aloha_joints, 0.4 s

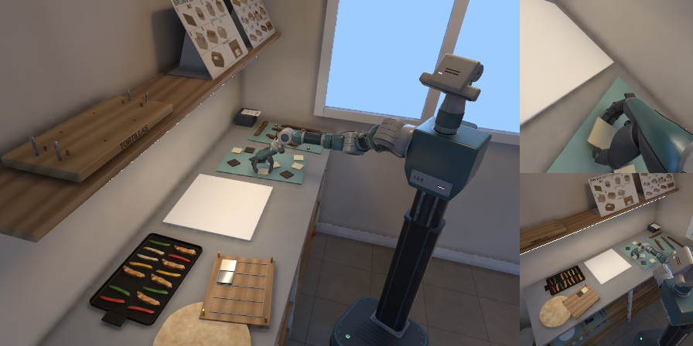R joints -46 37 70 69 66 -51 -18, 61 -761 23, 1 0 -100, 60 -80 0, 49, tips 15 14 124, 24 78 125, 6 79 125, -10 40 66, -22 39 59. Torso joints 795. Base. Camera 1265 270 1009, -64 -56 -53, -67 74 3
[-0.809, 0.640, 1.230, 1.211, 1.157, -0.886, -0.316, 0.51, 0.015, 0.014, 0.124, 0.024, 0.078, 0.125, 0.006, 0.079, 0.125, -0.010, 0.040, 0.066, -0.022, 0.039, 0.059, 0.795, 0.000, 0.000, 0.000]

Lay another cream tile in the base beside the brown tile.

[-0.838, 0.639, 1.252, 1.278, 1.138, -0.919, -0.254, 0.34, 0.016, 0.028, 0.122, 0.023, 0.070, 0.124, 0.006, 0.070, 0.123, -0.010, 0.040, 0.060, -0.020, 0.039, 0.056, 0.795, 0.000, 0.000, 0.000]
